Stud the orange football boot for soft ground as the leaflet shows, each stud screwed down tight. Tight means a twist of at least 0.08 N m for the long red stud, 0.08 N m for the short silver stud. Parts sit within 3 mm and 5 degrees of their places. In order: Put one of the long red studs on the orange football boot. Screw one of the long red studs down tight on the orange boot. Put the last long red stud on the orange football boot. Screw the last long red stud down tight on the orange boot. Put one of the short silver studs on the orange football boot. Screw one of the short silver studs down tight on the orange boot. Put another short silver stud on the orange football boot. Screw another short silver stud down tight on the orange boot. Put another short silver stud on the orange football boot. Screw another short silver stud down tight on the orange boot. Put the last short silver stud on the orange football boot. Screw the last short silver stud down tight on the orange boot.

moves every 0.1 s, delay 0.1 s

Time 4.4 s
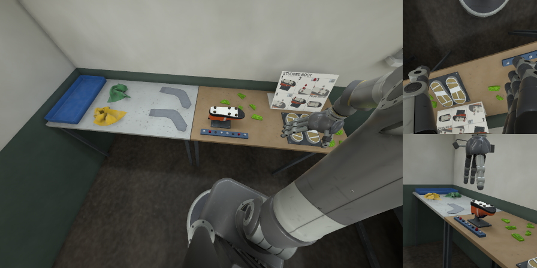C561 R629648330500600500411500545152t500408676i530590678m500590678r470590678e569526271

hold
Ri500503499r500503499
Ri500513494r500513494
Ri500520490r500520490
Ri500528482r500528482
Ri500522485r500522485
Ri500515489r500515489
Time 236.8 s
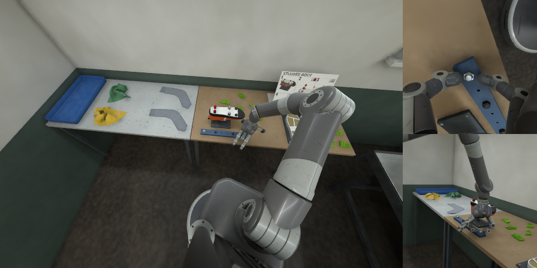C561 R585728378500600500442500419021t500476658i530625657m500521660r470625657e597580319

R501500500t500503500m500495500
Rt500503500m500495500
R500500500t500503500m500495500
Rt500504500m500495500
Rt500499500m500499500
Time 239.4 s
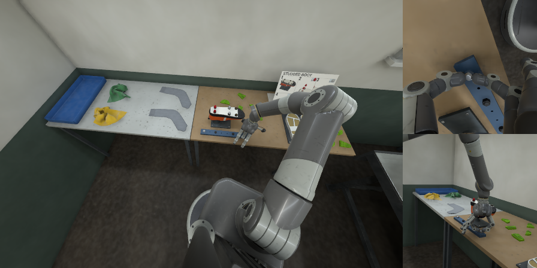C561 R585726378500600500442500419010t500481658i530600674m500514660r470608670e597579319

R500498500i500497501r500499500
R500498499
Ri500498500r500496502
Ri500498501r500494503
Rr500494503
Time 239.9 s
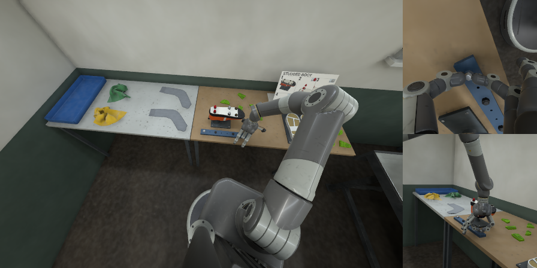C561 R585726378500600500442500419010t500481658i530596676m500514660r470606671e597579318

Rr500494503
R500498500r500494503
R500491500
R499481499r500496502
R496470493
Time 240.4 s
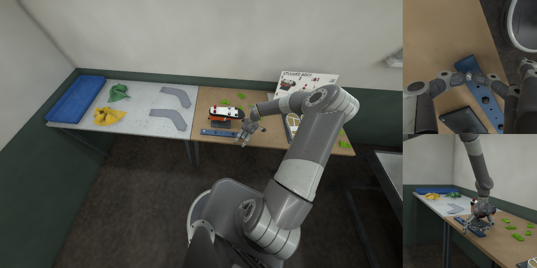C561 R585723378500600500442500419010t500481658i530595676m500514660r470597675e596575317

R492461488500502500500
R487453491500512500500
R483447497499524500500
R481445503499534500500
R480447510499541501500
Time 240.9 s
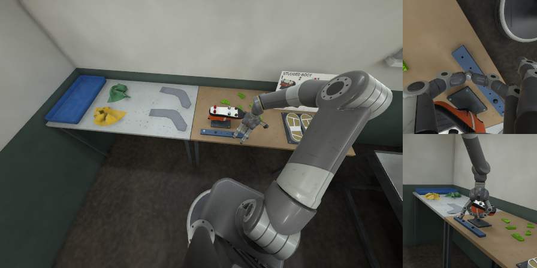C561 R579698375500600501423501436010t500481658i530595677m500514660r470596676e588555307

R480460526499544501500
R482475542499544500500
R484490554499544500500
R486499557500542500500
R489503551500538500500
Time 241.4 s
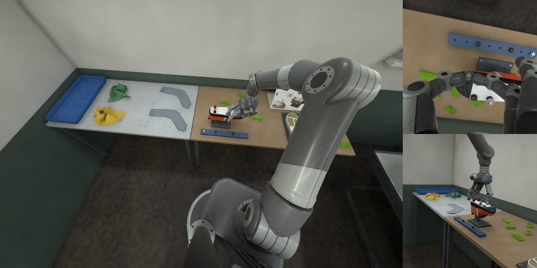C561 R569682395500600500401500515010t500480658i530595677m500514660r470596676e575559316

R491503544501533500500
R493502534501525500500
R495501523501517500500
R498501512501508499500
hold
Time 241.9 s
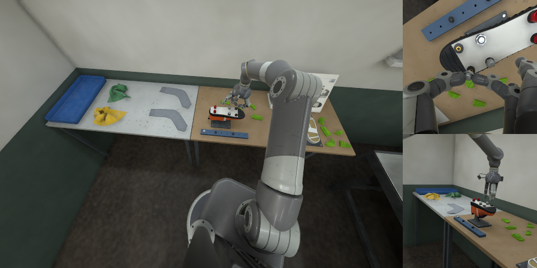C561 R564684414500600499421500561010t500480658i530595677m500514660r470596676e567571326

R501500500501500500500
hold
R500501500
R500506500
R500511500
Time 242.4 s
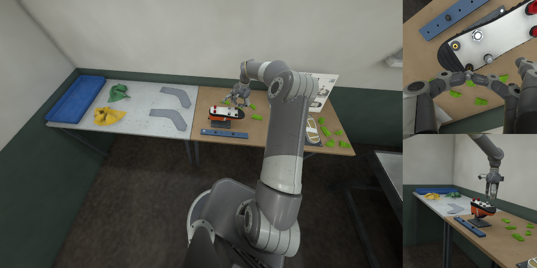C561 R564684415500600500421500561010t500480658i530595677m500514660r470596676e567572326

R501512500
R501510500
R501507501
R501505502
R501504502
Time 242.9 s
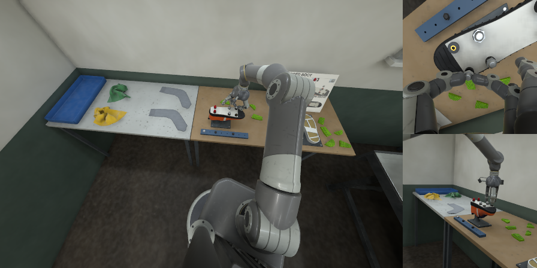C561 R565690415500600500421500561010t500480658i530595677m500514660r470596676e568575328

R502504501
R502503501
R502502501
hold
hold
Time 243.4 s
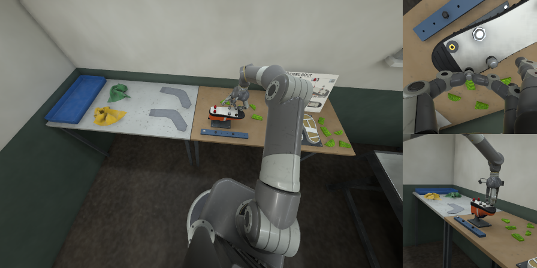C561 R565691416500600500421500561010t500481658i530595677m500514661r470595676e568576328

R501501501t500505498m500492497
R501500501t500500499m500499500
Rt500498500m500501500
R502499501t500497500m500503500
R501494500t500496500m500505500
R500489500500497500500t500492500i500509496m500510500r500508496
R499487499500480500500t500485501i500517491m500516499r500517491
R499489498500463500500t500483506i500523486m500522509r500522486
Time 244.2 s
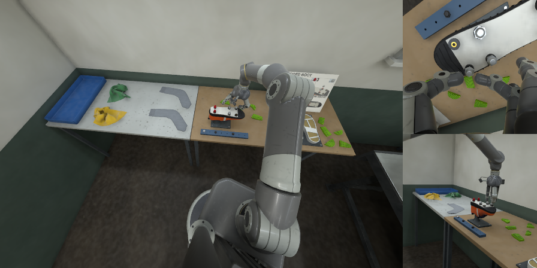C561 R565687416500600500413500550027t500473658i530602673m500524661r470603673e569574327

R500494498500457500500t500482513i500519487m500518512r500519487
R500498499500455500500t500487512m500513511r500511491
R499500499499455500500i500507494r500509492
R499501499499459500500i500504496m500502502r500505496
R500506500500475500500i500503497r500505496
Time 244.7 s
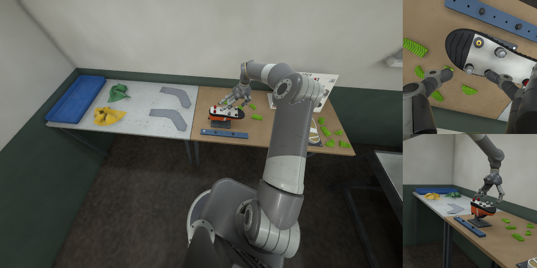C561 R565685415500600500405500468066t500454672i530621660m500543673r470619662e574574326

R500511500500492500500i500504496r500503497
R500508500r500504496
hold
hold
hold
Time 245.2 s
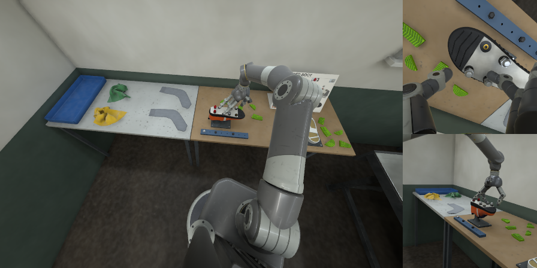C561 R565688415500600500408500462066t500454672i530621660m500544673r470624657e574576327

Rt500503504i500503497m500496502r500502498
Rt500503504
Rt500505503
Rt500508502i500503497m500496502
Rt500509501m500496502
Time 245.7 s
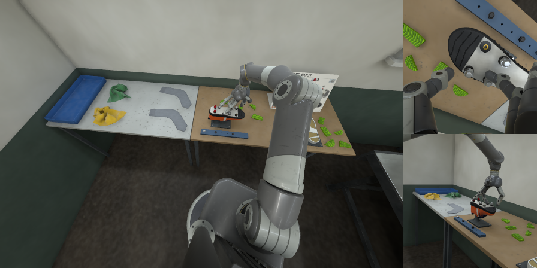C561 R565688415500600500408500462057t500459675i530620662m500540676r470626655e574576327

Rt500510500m500495501
Rt500511500i500504497m500493500
Rt500511499m500493499
Rt500511499m500493499
Rt500511499i500503497m500493500
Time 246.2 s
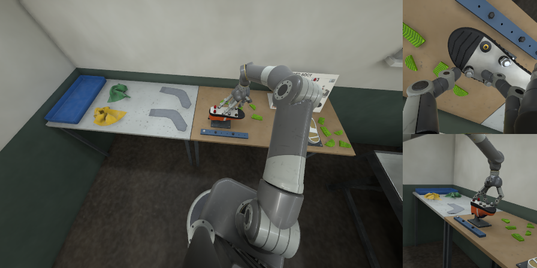C561 R565688415500600500408500462034t500473675i530622659m500531676r470626655e574576327

Rt500510499i500503497m500494500
Rt500510499i500504496m500494500
Rt500510498m500493499
Rt500510498m500493499
R498501499500503500500t500510498m500493499
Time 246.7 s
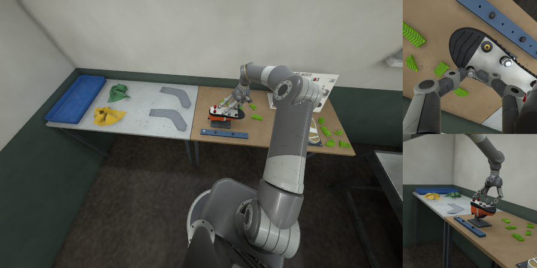C561 R566688415500600500408500462015t500483675i530626655m500521676r470626655e574576327

R497501499500521500500t500510498m500493499
R497500499500541501500t500511497m500493498
R497501499500549501500
R497501500500550500500
R496501500500551500500
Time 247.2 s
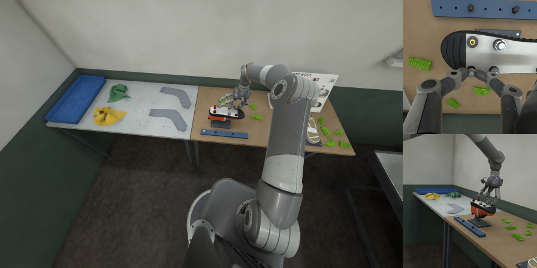C561 R566688415500600500405500532012t500484676i530626655m500520676r470626655e569575327

R497501501500552500500
R497501502500552500500
R497501502501552500500
R498501502501553500500
R498501503501553501500
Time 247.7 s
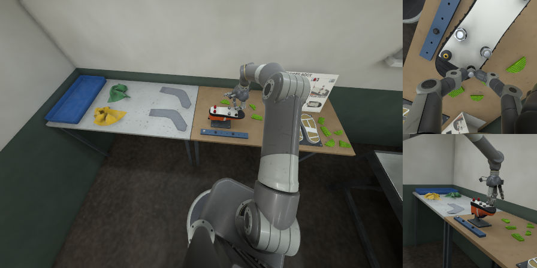C560 R566688415501600500476500597012t500484676i530626655m500520676r470626655e562573328

R499501503500553500500
R500501503500552500500
R500501503501552500500
R501500502501552500500
R501501502500553500500
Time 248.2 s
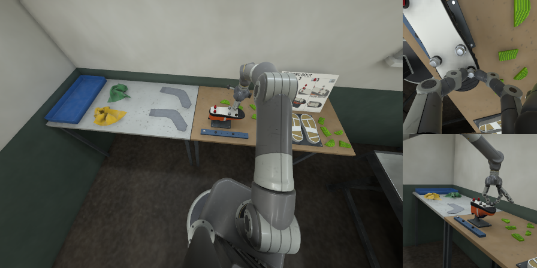C560 R565688415500600500570500572012t500484676i530626655m500520676r470626655e555573329

R502501502500553499500
R502501501501553499500
R503501500501554499500
R503501500500555500500
R503501499500555500500
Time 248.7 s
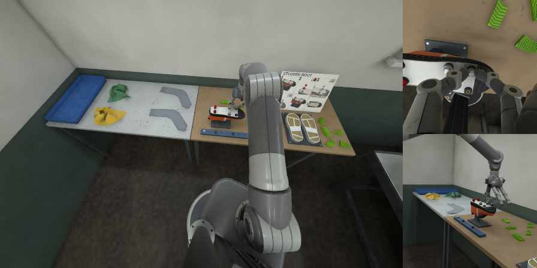C561 R565688415500600500597500476012t500485676i530626655m500521676r470626655e546575329

R503501498500555500500
R503501498499556500500
R502501497499556500500
R502501497500555499500
R502501497499551499500
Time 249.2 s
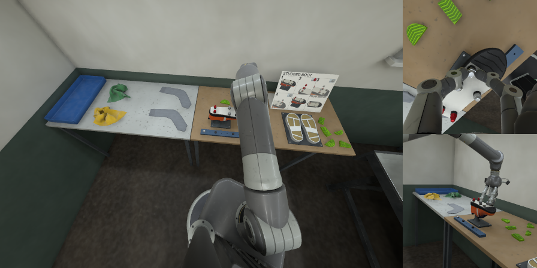C561 R565688415500600501526501404012t500484676i530626655m500520676r470626655e537578329

R501501496499532500500
R500502496500511500500
R500501496
hold
Rt500493499m500505499
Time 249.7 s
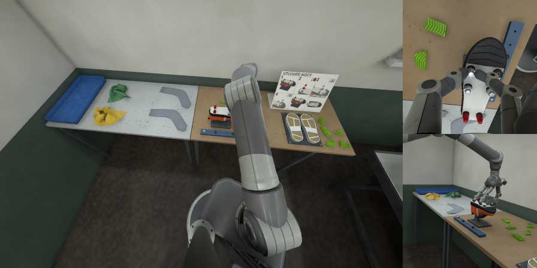C561 R565688415500600501498501400012t500484676i530626655m500520676r470626655e535579329

Rt500495498m500504499
R500501497t500495498
Rt500495498m500505501
Rt500494499m500503501
Rt500491500
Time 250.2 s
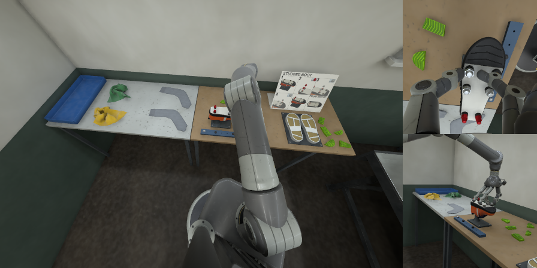C561 R565689415500600500498500400026t500476674i530626655m500525676r470626655e534579330

Rt500495501m500500501
Rt500499502m500499502
Rm500498501
Rt500502501m500499501
hold
Rm500500501
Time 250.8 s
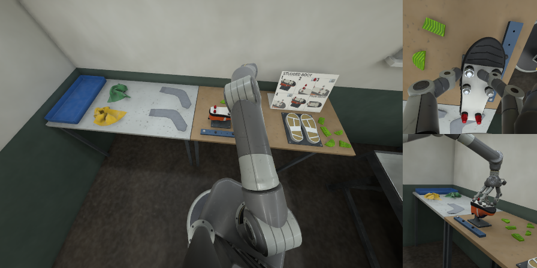C561 R565689415500600500498500400029t500473676i530626655m500525677r470626655e534579330

hold
R500500500500497500500
R500500500500478500500
R501500500500458500500
R502499500500449500500
R500500500500448500500
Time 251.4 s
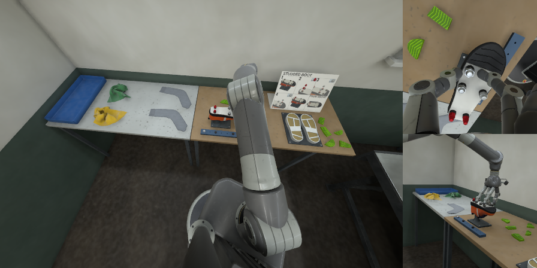C561 R565689415500600500541500409028t500473676i530626655m500525678r470626655e539577329

R499499500500448500500
R500500500500448500500
R501500500500448500500
R501500500500448500500
R500499500500449500500
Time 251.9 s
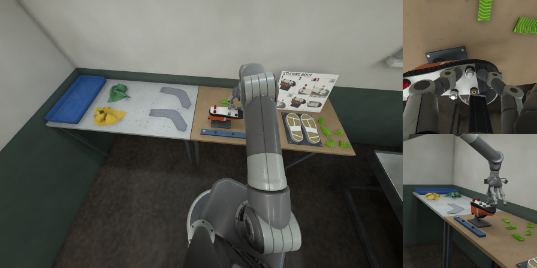C561 R565689415500600500599500488028t500473676i530626655m500525678r470626655e548574329

R500500500499449500500
R500500500499448500500
R500500500500448501500
R500499500500449501500
R500500500500449500500
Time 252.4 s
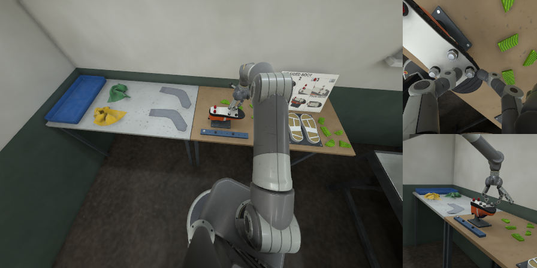C561 R565689415500600500563500578028t500473676i530626655m500525678r470626655e556573328

R500500500500448500500
R500500500500448500500
R500499500500448500500
R500500500500448500500
R500500500500449500500
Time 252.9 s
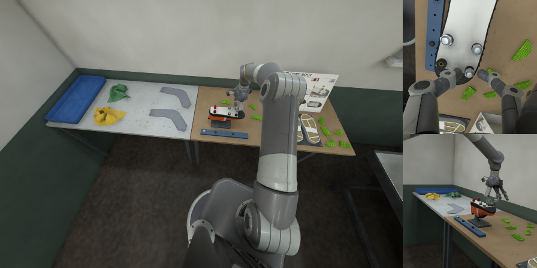C561 R565688415500600500467500594028t500473676i530626655m500525678r470626655e564573328

R500500499500449500500
R500500499500448500500
R500500499500448500500
R500500500500448500500
R500500500500449500500
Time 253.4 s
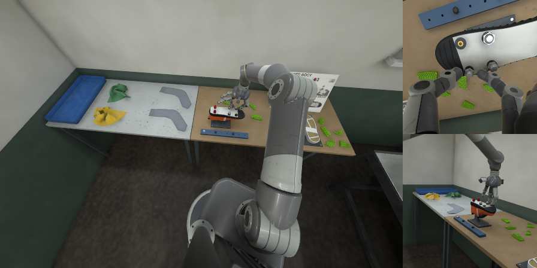C561 R565688415500600500402500522028t500473676i530626655m500525678r470626655e571575327

R500500500500450500500
R500500500500453500500
R500500500500470499500
R500500500500490500500
R499500500500499500500
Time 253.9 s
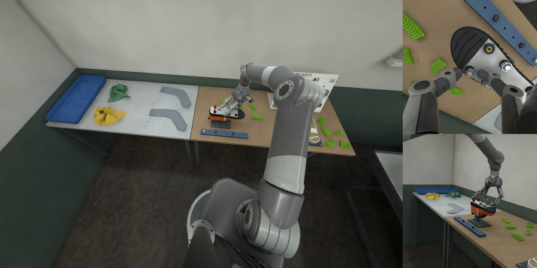C561 R565689415500600500415500448028t500473676i530626655m500525678r470626655e575576327

hold
Rt500508500m500495500
Rt500512498m500491497
Rt500512498m500491497
Rt500512497m500491497
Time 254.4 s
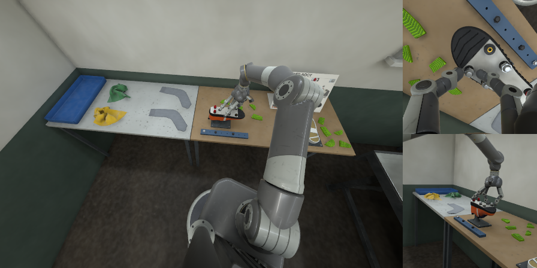C561 R565689415500600500415500448016t500479675i530626655m500519677r470626655e575576327

Rt500512497m500491497
Rt500512496
Rm500491496
Rt500511496
Rm500490496
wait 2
R499500498500521500500
R498500499500543501500
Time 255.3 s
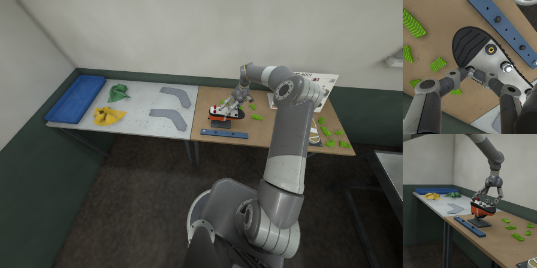C561 R565689415500600501409501460012t500482676i530626655m500518676r470626655e574576326

R498500499500550501500
R498500499499550500500
R498500499499551500500
R498500500500552500500
R498500500500552500500
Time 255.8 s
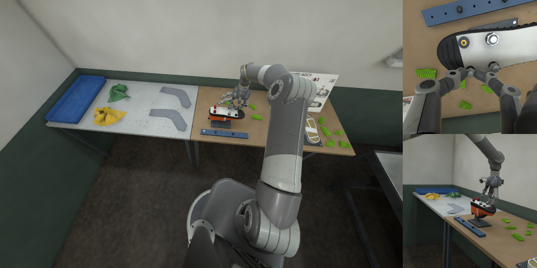C561 R566689415500600500415500553012t500482676i530626655m500518676r470626655e568574327

R498500500500552500500
R498500501501553500500
R498500501501552500500
R499500501500552500500
R499500501500553500500
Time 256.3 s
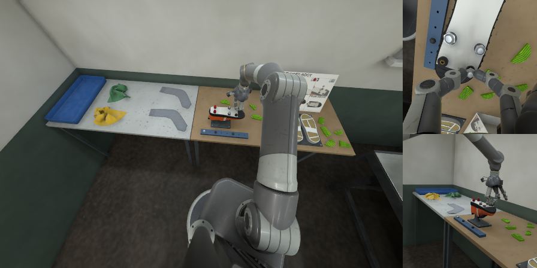C561 R565689415500600500500500600012t500482676i530626655m500518676r470626655e560573328

R499500501500553500500
R500500501501552500500
R500500501501552500500
R500500501500552500500
R501500501500553500500
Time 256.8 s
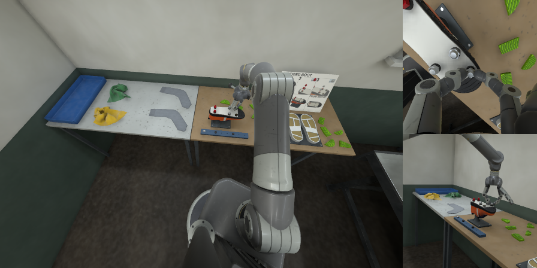C561 R565689415500600500585500553012t500483675i530626655m500519676r470626655e553574329

R501500501500553500500
R501500500500552499500
R501500500500552499500
R501500500500552500500
R502500499500551500500
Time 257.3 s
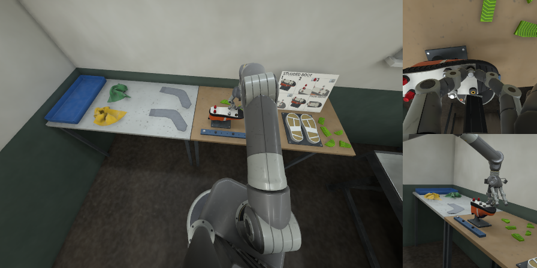C561 R565689415500600500589500455012t500483675i530626655m500519676r470626655e544576329

R501500499500551499500
R501500498500552499500
R501500498500552500500
R501500498500550500500
R500500498500534500500
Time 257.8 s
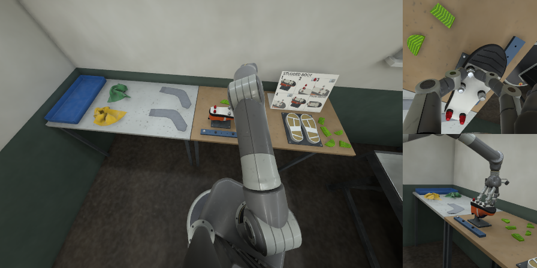C561 R565689415500600500510500401012t500483676i530626655m500518676r470626655e535579330

hold
hold
R500500498499499500500t500498499m500505500
Rt500493499m500504499
Rt500495498
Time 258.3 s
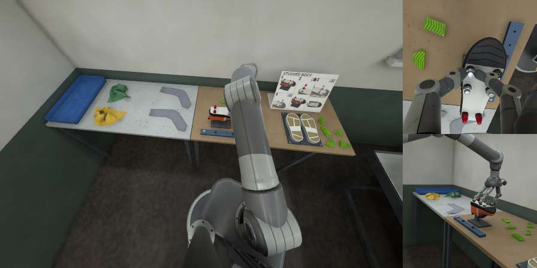C561 R565689415500600500499500400017t500480675i530626655m500521676r470626655e535580330

Rt500495498m500505500
Rt500494500m500503501
Rt500496501
Rt500498502m500500502
hold
Rt500500501m500500501
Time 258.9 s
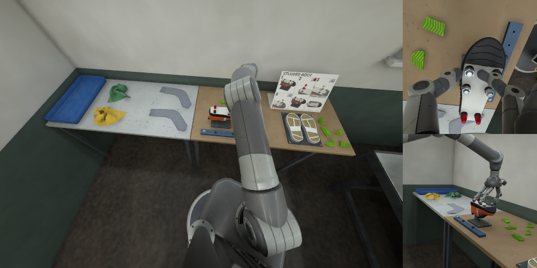C561 R565689415500600500500500400028t500473676i530626655m500524678r470626655e535580330

hold
hold
R501500499500478500500
R501500500500456500500
R501500500500449500500
R500500500500448500500
